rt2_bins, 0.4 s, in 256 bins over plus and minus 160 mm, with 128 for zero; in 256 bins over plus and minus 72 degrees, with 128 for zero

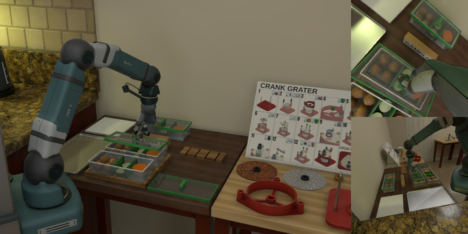R 446 194 97, -57 -36 -74, 61 41 -67, 0, tips 45 56 112, 20 45 119, 5 40 64. Base. Camera -136 -1217 797, 43 82 -38, 89 -46 -1

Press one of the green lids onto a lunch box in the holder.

0 128 128 122 129 125 126 255 128 128 128 128 128 128 128 128 128 128 128 128
